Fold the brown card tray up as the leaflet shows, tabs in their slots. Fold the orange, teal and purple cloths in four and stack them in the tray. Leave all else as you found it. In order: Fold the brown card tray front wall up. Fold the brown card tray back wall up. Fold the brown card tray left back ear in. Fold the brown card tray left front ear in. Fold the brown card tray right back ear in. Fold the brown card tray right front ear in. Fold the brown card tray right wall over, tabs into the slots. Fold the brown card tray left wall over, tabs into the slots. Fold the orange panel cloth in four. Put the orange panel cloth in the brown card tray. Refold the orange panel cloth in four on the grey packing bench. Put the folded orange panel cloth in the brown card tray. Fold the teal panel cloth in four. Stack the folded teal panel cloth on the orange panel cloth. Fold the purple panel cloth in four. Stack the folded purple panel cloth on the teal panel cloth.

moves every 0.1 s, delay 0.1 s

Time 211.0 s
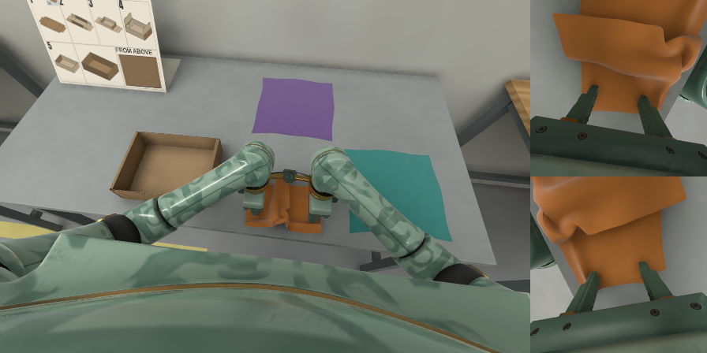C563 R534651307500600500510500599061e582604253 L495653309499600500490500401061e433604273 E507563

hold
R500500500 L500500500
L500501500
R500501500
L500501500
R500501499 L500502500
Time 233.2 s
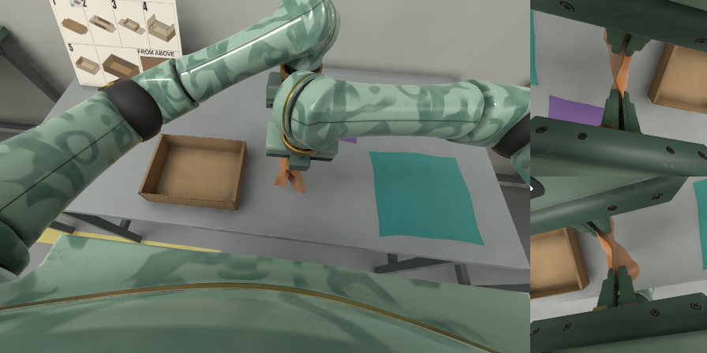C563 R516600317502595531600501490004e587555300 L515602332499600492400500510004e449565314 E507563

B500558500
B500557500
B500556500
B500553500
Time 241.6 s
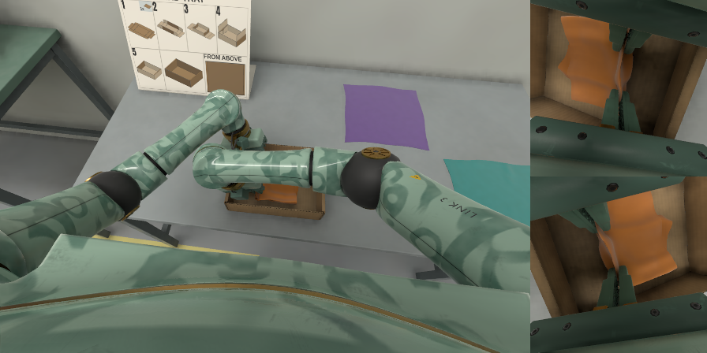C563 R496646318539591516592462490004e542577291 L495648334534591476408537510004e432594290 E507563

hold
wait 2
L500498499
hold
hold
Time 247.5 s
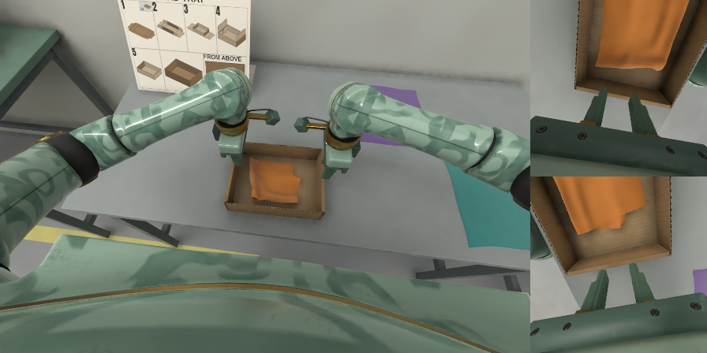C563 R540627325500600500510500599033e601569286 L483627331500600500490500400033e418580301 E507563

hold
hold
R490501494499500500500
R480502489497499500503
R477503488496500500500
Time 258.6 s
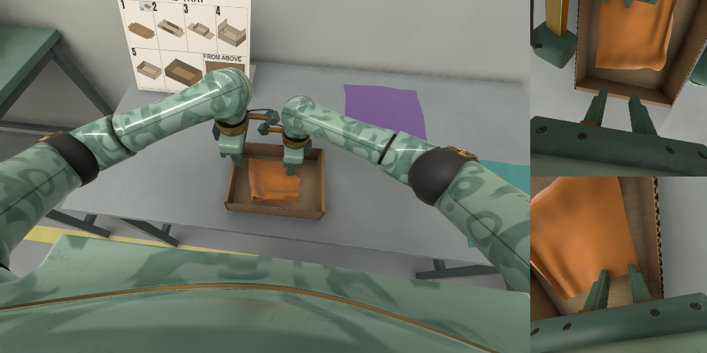C563 R519649338499600494510506599028e572578293 L483627331500600500490500401033e418580301 E507563

hold
R500501499
hold
hold
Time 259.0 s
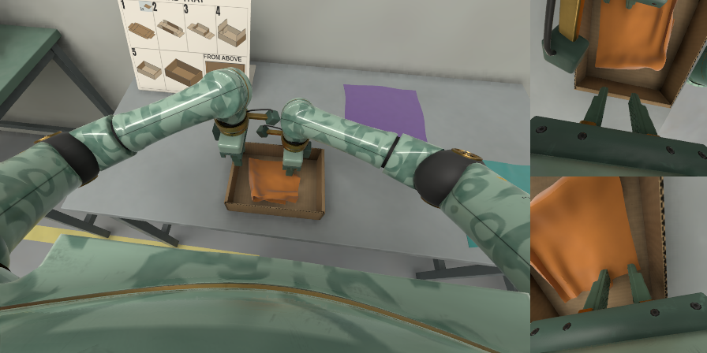C563 R519649338500600499510501599028e573578292 L483627331500600500490500401033e418580301 E507563

hold
R499501499
R499504499
R499506499
R500505499
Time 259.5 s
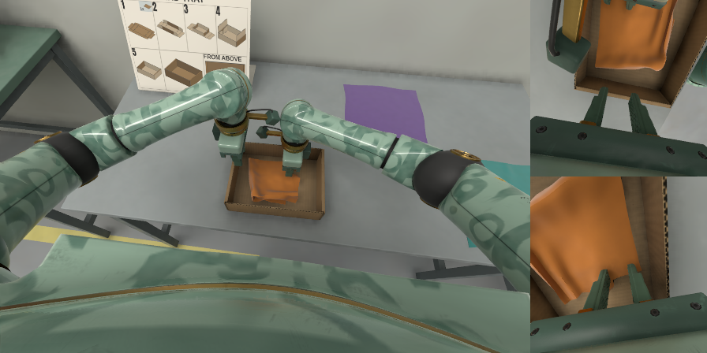C563 R519649337500600498510502599028e573579292 L483627331500600500490500401033e418580301 E507563

R500504499
hold
hold
hold
R500503499499500500500
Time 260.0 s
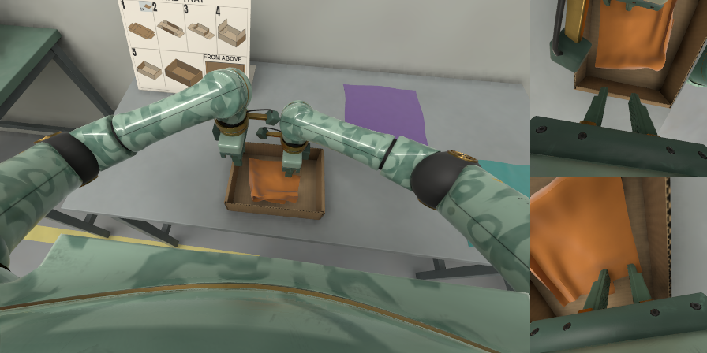C563 R519650338500600498510502599028e572579292 L483627331500600500490500401033e418580301 E507563

R500503499498500500500
R500503499498500500500
hold
R500502499
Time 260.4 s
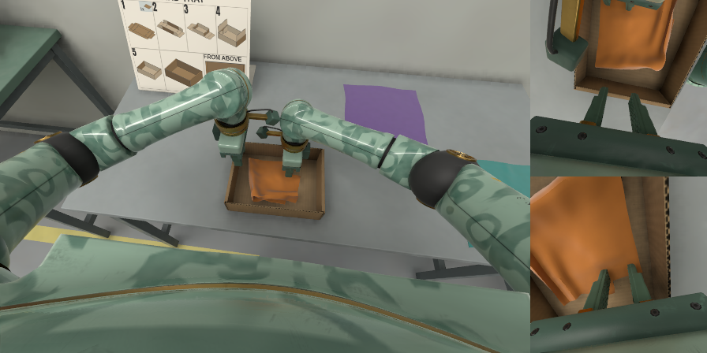C563 R519650338499600496510504599028e572579292 L483627331500600500490500401033e419580301 E507563

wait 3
R500503499
R500503499500500500496
R500503498
R500502497499500500495
R500503496
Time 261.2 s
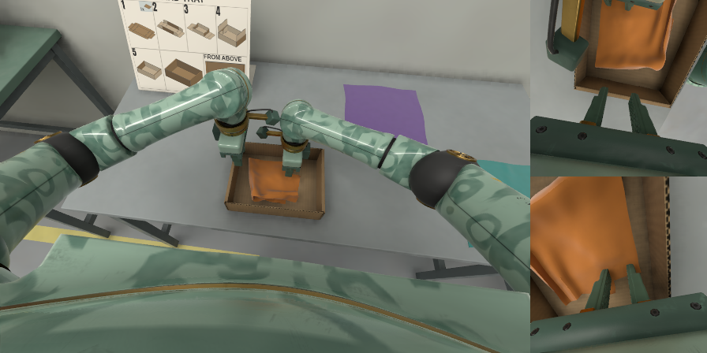C563 R519650337499600496510504599025e572579292 L483627331500600500490500401033e418580301 E507563

R500503497499500500495
R500502496
R500503496499500500494
R500503496
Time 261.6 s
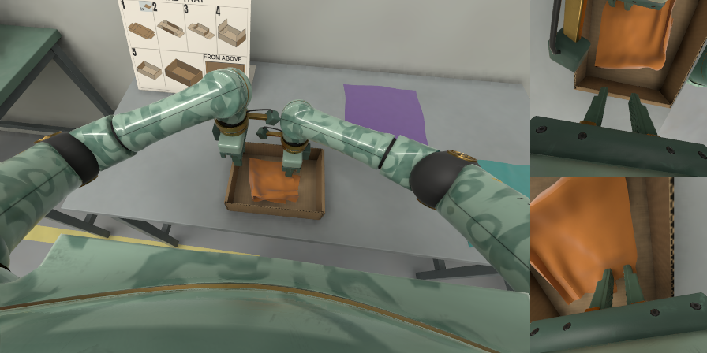C563 R519650336499600495510505599017e572579292 L483627331500600500490500401033e418580301 E507563

R500503496498500500496
R500503495497500500500
R500502496498500500497
R500502496498500499500
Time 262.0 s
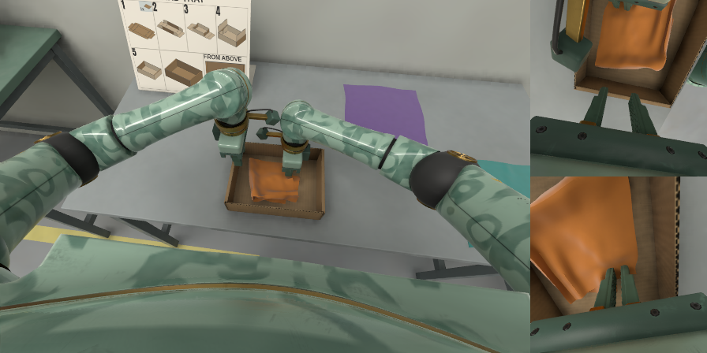C563 R518650336499600493510507599009e572579292 L483627331500600500490500401033e418580301 E507563

R500503496499500499495
R500503496499500500500
R500502497
hold
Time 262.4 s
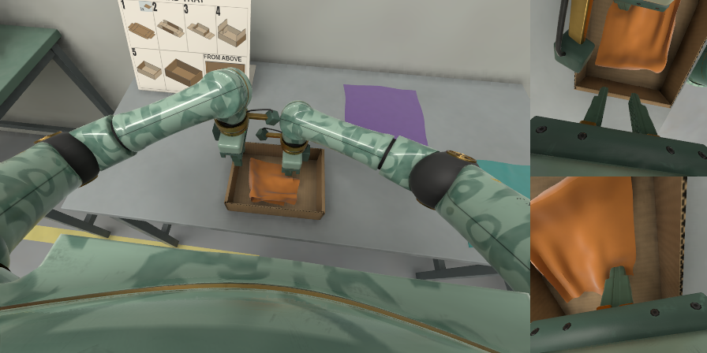C563 R518650335499600492510508599000e572579292 L483627331500600500490500401033e419580301 E507563

hold
hold
R501495499501500499510
R501488500503500499507
R500487501503500500500
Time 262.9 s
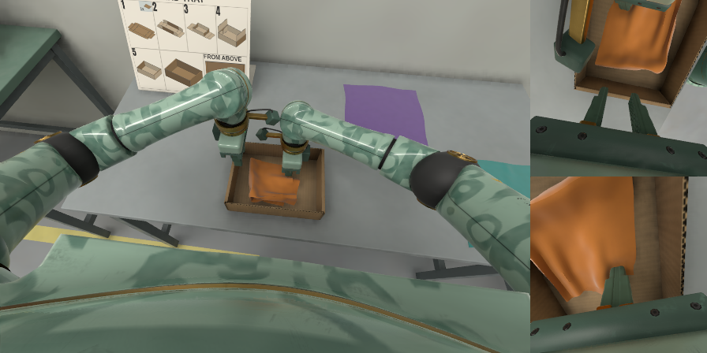C563 R518650334499600492510508599008e572579292 L483627331500600500490500401033e418580301 E507563

R500490499503500500518
R499494494
R499497488501500500540
R498498485500500500500
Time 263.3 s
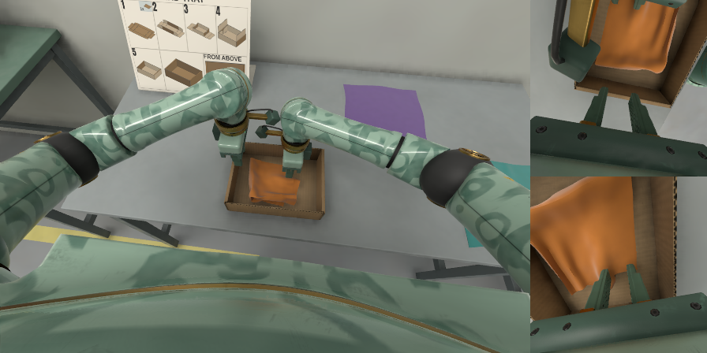C563 R518645334499600497510503599028e576578292 L483627331500600500490500401033e418580301 E507563

R498499486
R499501491
R500502496
R500504498
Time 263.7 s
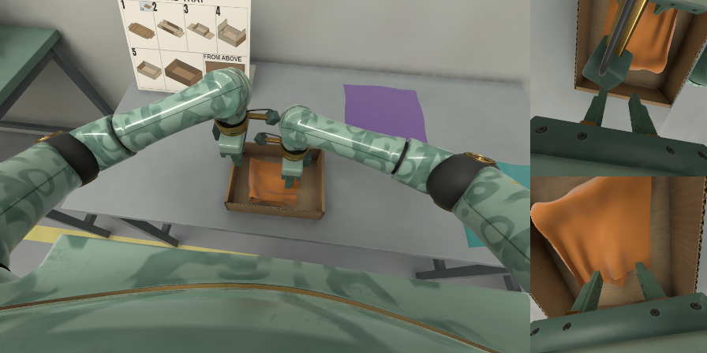C563 R518645328500600497510503599051e578579291 L483627331500600500490500401033e418580301 E507563

R500507499
R499509499
R500510500
hold
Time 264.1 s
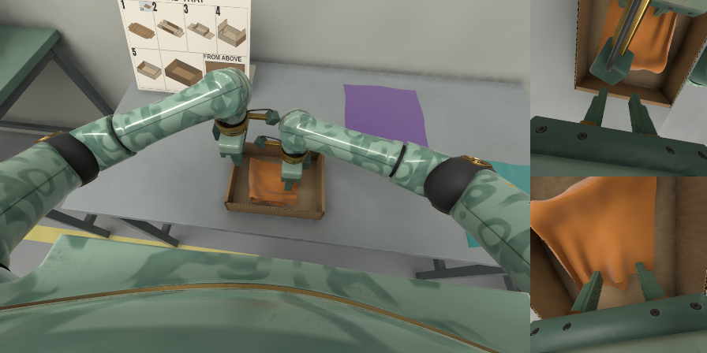C563 R518648328499600497510503599051e577580290 L483627331500600500490500401033e418580301 E507563

R500502499
hold
hold
hold
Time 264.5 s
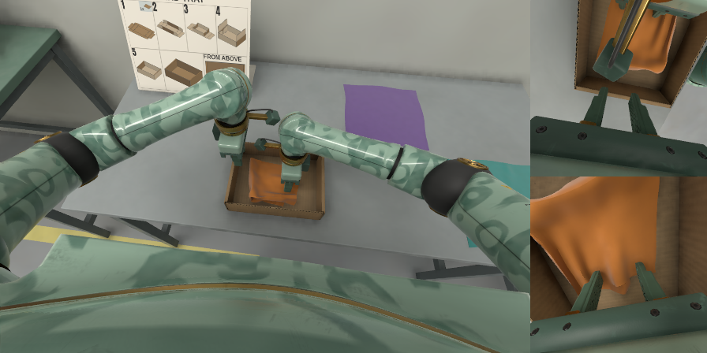C563 R518650328499600497510503599051e577581289 L483627331500600500490500401033e418580301 E507563

R500500500498500500500
R500501499496500500500
hold
R500502499
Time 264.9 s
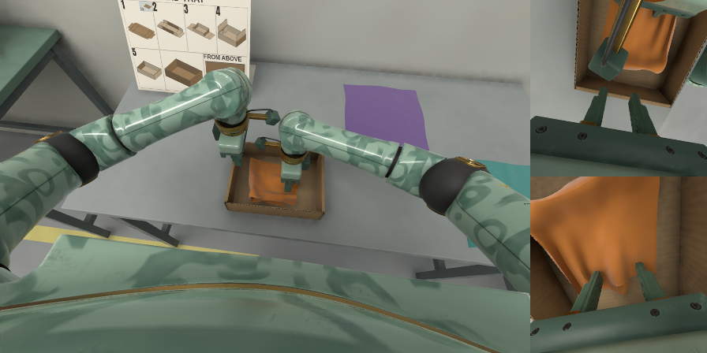C563 R518650328499600494510506599051e576581290 L483627331500600500490500401033e419580301 E507563

R500502499
R500501499499500500495
R500501500
R500501501500499500492
R500501502
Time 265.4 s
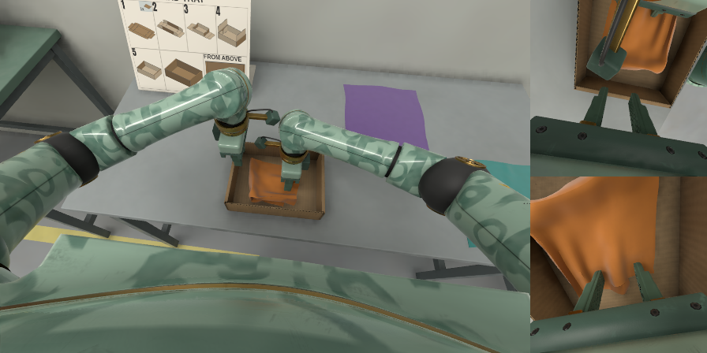C563 R518650328499600493510507599046e576580290 L483627331500600500490500401033e419580301 E507563

R500500502499500500494
R500501502
R500501502500500500494
R501500503
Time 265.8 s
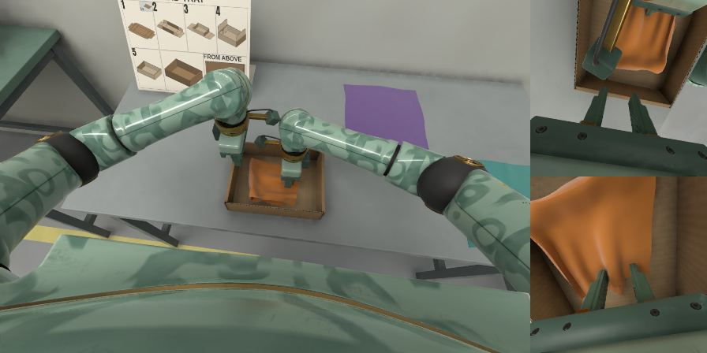C563 R518650329499600493510507599033e575580290 L483627331500600500490500401033e418580301 E507563

R501501503500500500495
R500501503
R500500502500500500494
R501501503
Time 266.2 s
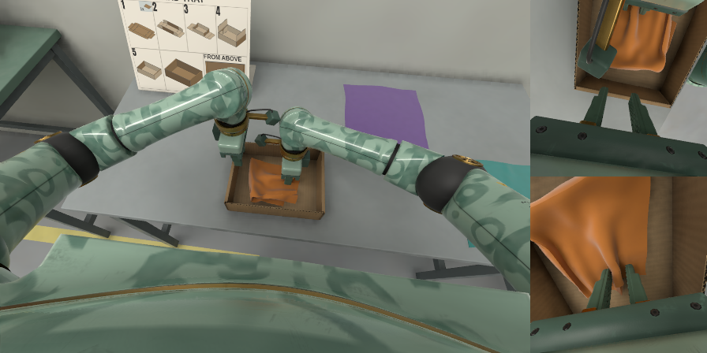C563 R518650330499600493510507599023e575580291 L483627331500600500490500401033e418580301 E507563

R501501503500500500494
R500500503
R500500503500500500496
R500501503
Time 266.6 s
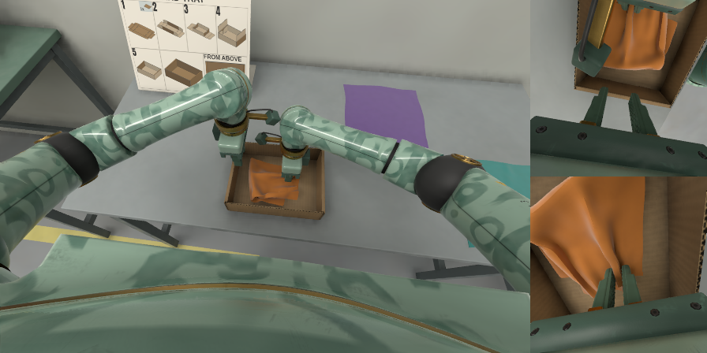C563 R518650332499600493510507599012e574580291 L483627331500600500490500401033e418580301 E507563

R500501502500500500494
R501501502500500500494
R501501502500500500495
R500500501500500499495
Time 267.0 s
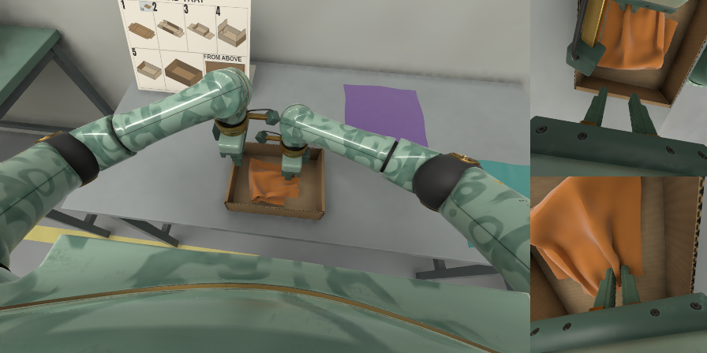C563 R518650333499600493510507599010e573580291 L483627331500600500490500401033e418580301 E507563

R500500500500500499495
hold
hold
R500494501501500500500
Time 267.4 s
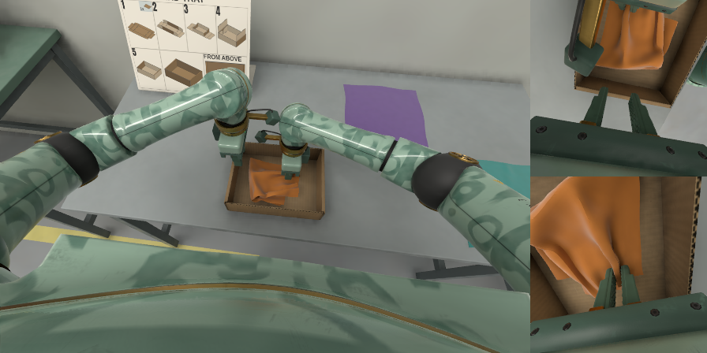C563 R518650333500600493510507599010e573579291 L483627331500600500490500401033e418580301 E507563

R500487502502500500500
R500483502503500500500
R500482501
R500482502502500500500
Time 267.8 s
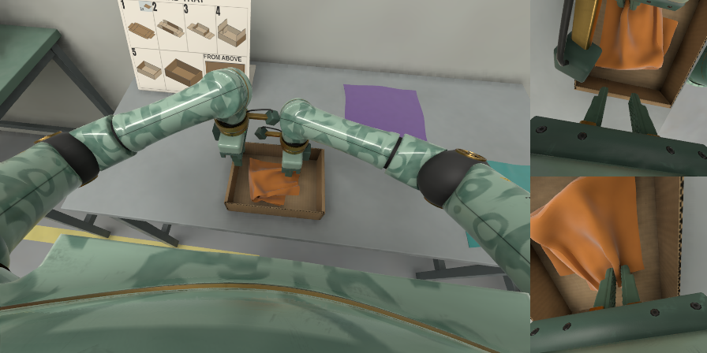C563 R518645334500600496510504599010e575578292 L483627331500600500490500401033e418580301 E507563

R499481502502500500500
R499480501502500499500
R500479502502500499500
R501479502503500500500
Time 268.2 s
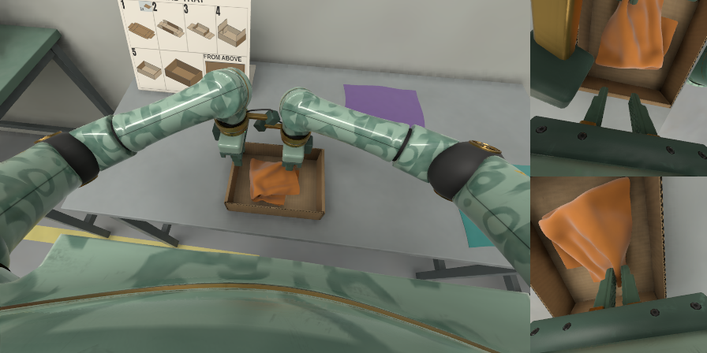C563 R518637334500600499510501600010e577574294 L483627331500600500490500401033e418580301 E507563

R501478502504500500500
R500478501503500500500
R501477502503500499500
R501476502504500499500
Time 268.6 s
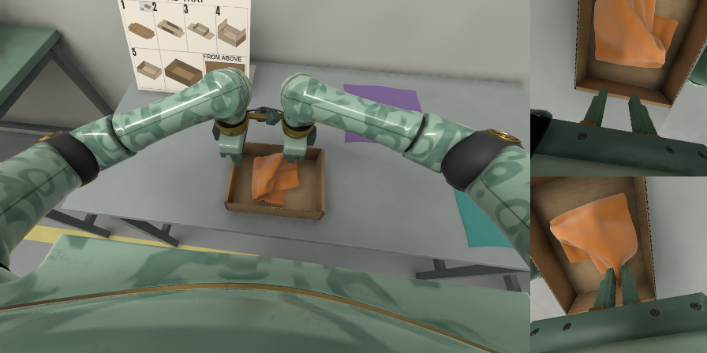C563 R518628335500600504510496599010e580570296 L483627331500600500490500401033e418580301 E507563

R501475502504500499500
R501475501503500500500
R501474502503500500500
R501473502504500499500
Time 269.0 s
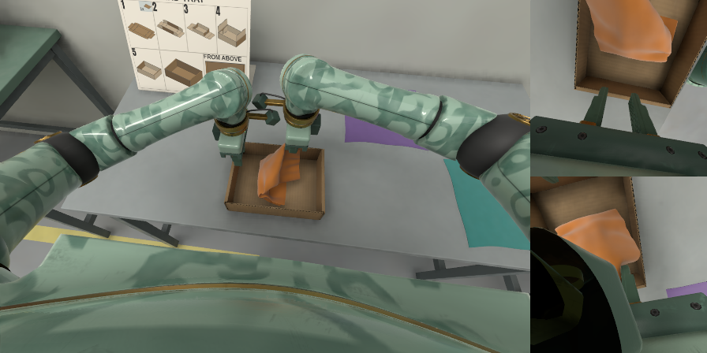C563 R518617336501600510510490599010e583564298 L483627331500600500490500401033e418580301 E507563

R502472502504500499500
R502472502503500500500
R502471502503500500500
R502470502504500499500
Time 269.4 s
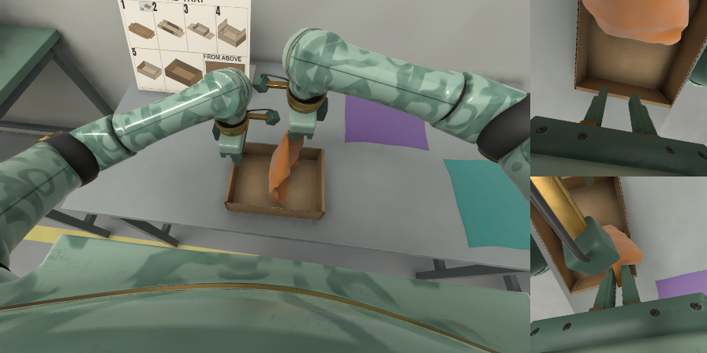C563 R519605337501599516510484598010e585557300 L483627331500600500490500401033e418580301 E507563

R502469501504500499500
R502469501503500499500e502481504
R502468502503500500500
R501467502504500500500
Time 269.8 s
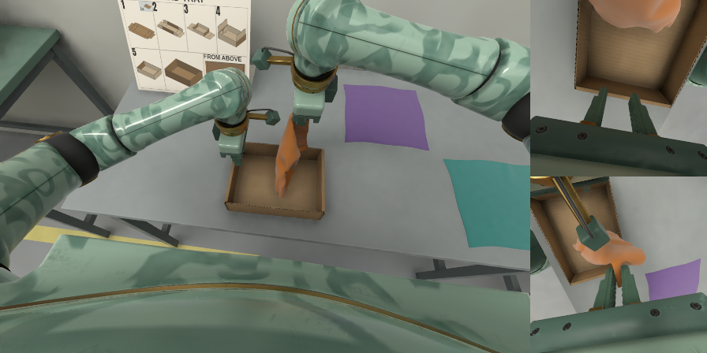C563 R520591338502598521509479597010e587548302 L483627331500600500490500401033e418580301 E507563

R502469501503500499500
R501481500502500499500
R501493500
hold
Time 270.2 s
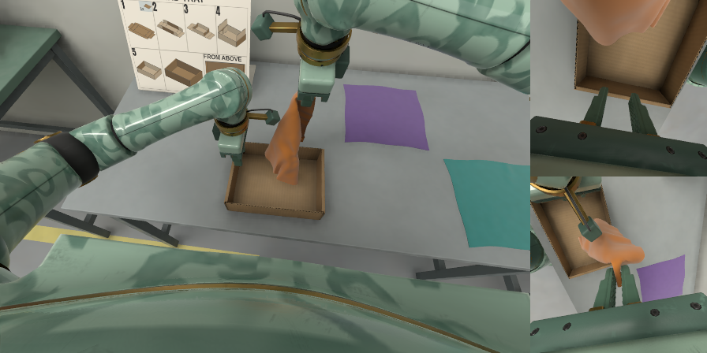C563 R521579338503597526509474596010e588539303 L483627331500600500490500401033e419580301 E507563

hold
hold
hold
hold
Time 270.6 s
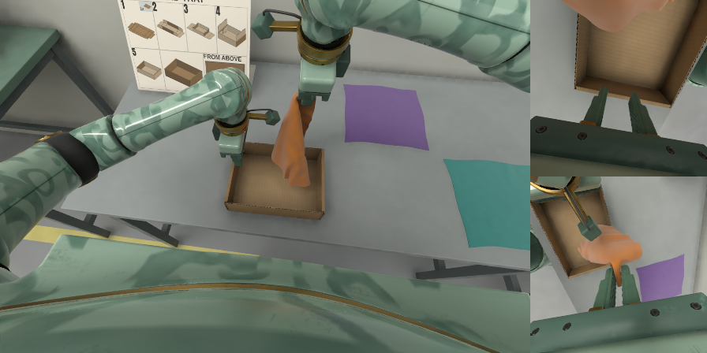C563 R521579338503597526509474596010e588539303 L483627331500600500490500401033e418580301 E507563

hold
hold
hold
hold
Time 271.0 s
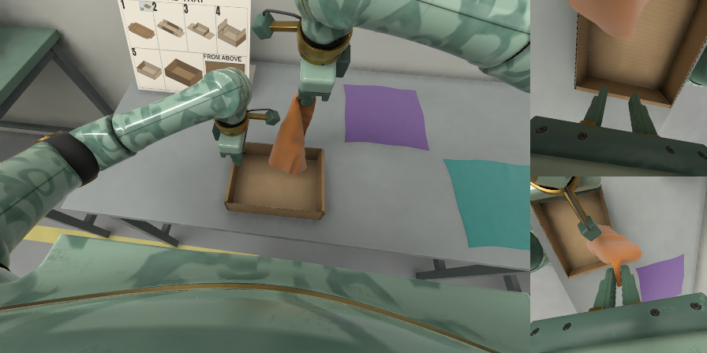C563 R521579338503597526509474596010e588539303 L483627331500600500490500401033e418580301 E507563

hold
hold
hold
hold
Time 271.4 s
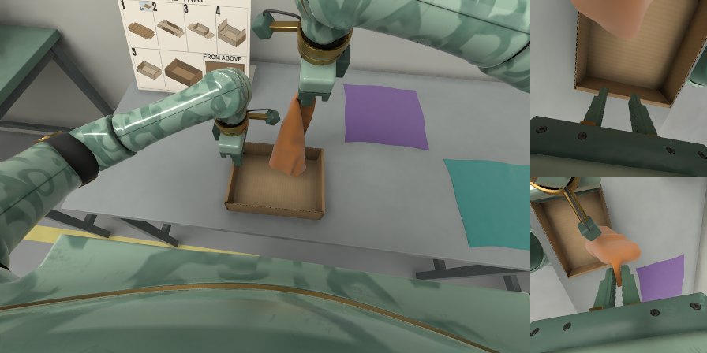C563 R521579338503597526509474596010e588539303 L483627331500600500490500401033e418580301 E507563

hold
hold
hold
hold
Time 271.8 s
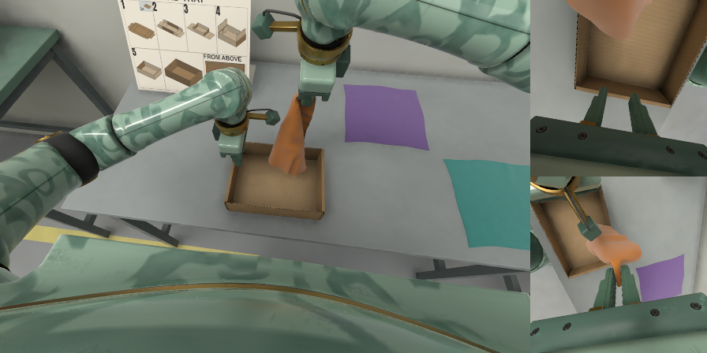C563 R521579338503597526509474596010e588539303 L483627331500600500490500401033e418580301 E507563

hold
hold
hold
hold
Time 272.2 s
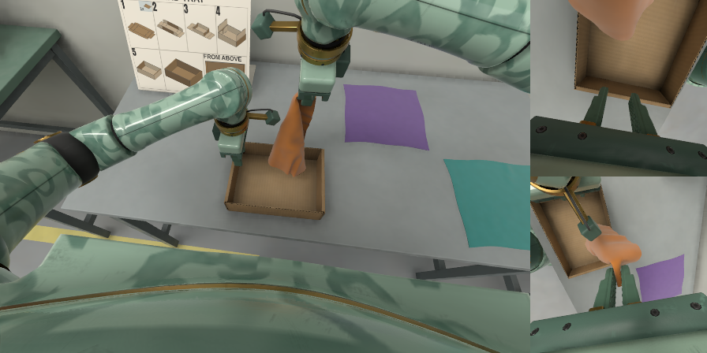C563 R521579338503597526509474596010e588539303 L483627331500600500490500401033e418580301 E507563

hold
hold
hold
hold
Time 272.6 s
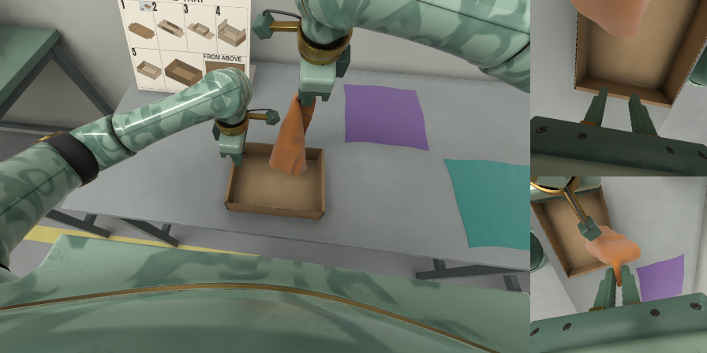C563 R521579338503597526509474596010e588539303 L483627331500600500490500401033e418580301 E507563

hold
hold
hold
hold
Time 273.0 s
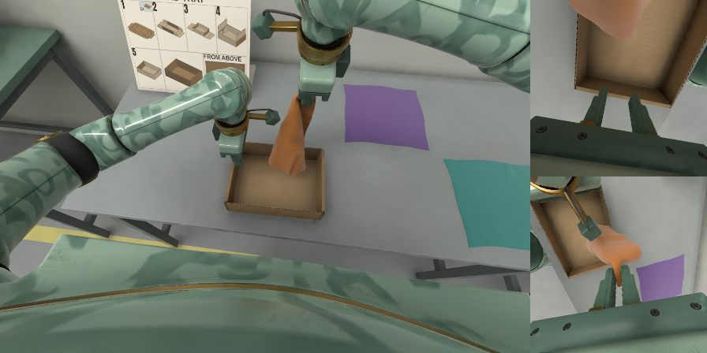C563 R521579338503597526509474596010e588539303 L483627331500600500490500401033e418580301 E507563

hold
hold
hold
R506502498498500501500
R513504496497500501500
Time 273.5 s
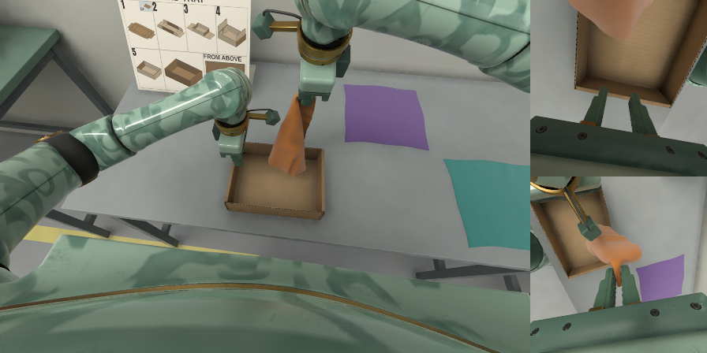C563 R521579338503597526509474596010e588539303 L483627331500600500490500401033e418580301 E507563

R516505496496501500500
R516506496496501500500
R515506495496500500500
R516505495496500500500
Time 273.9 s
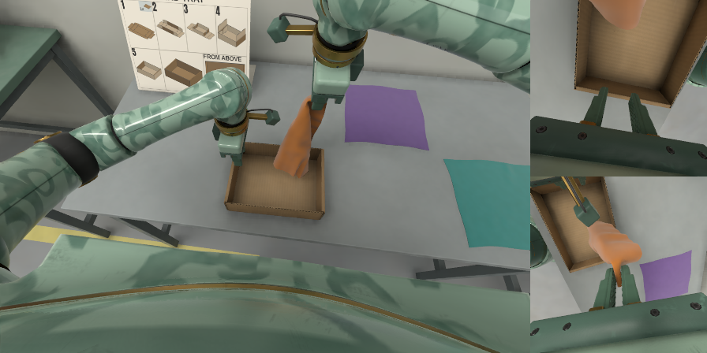C563 R527581337502598521510479597010e593540301 L483627331500600500490500401033e418580301 E507563

R516505496496500501500e512507493
R516505496496500501500e511507493
R516505496496500500500e511505493
R515505496496500500500
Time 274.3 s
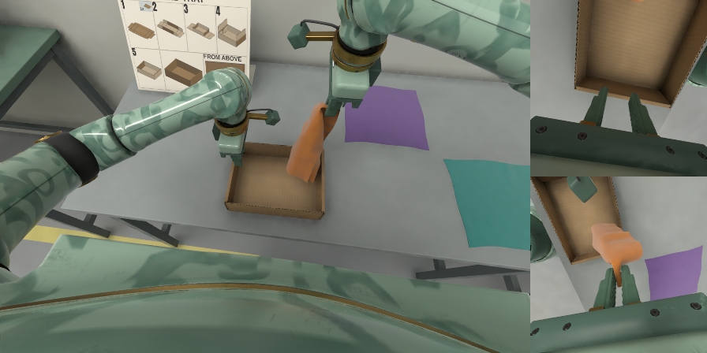C563 R534584335501599515510485598010e599543298 L483627331500600500490500401033e418580301 E507563

R515505496496500500500
R515505496497500500500
R510503497498500500500
hold
